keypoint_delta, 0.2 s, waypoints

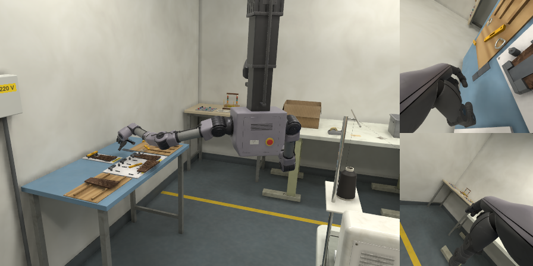R 568 641 2294, -6 88 47, -11 -47 87, 96, tips 15 -12 123, 26 105 124, 5 106 125, -16 106 122, -40 102 103. L -562 724 2086, -46 86 22, -6 22 -97, 21, tips 15 -22 108, 23 -71 110, 5 -44 74, -11 -40 66, -27 -37 60. Base. Camera 773, 0 28 96, 100 -1 0

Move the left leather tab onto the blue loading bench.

R499501499501499500501499500t500500500 L500500499499501495499499504t500500500i500500500m500500500r500500500l500500500 B466519439
